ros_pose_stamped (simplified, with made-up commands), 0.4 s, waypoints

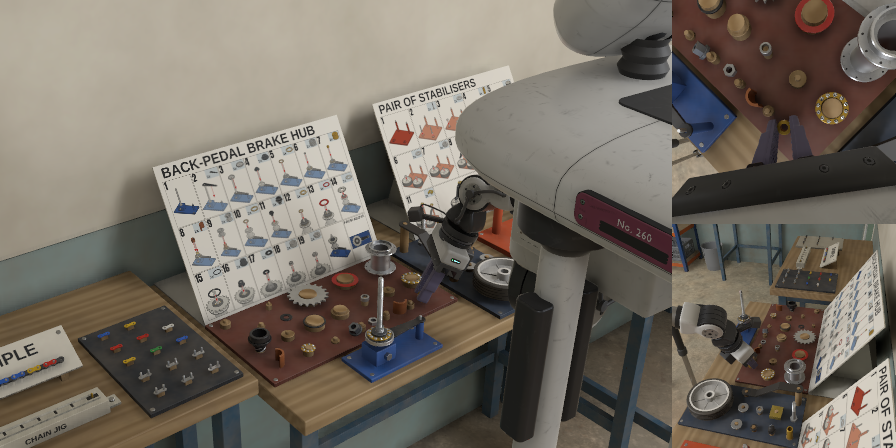R 704 -162 22, 20 37 -91, 87 -49 -1, 17. Camera -442 791 948, 74 -49 -47, -55 -84 1
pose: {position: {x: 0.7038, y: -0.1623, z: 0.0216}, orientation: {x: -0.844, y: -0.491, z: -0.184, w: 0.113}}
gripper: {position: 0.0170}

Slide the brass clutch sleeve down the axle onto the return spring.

pose: {position: {x: 0.6800, y: -0.1271, z: 0.0802}, orientation: {x: -0.844, y: -0.491, z: -0.184, w: 0.112}}
gripper: {position: 0.0125}
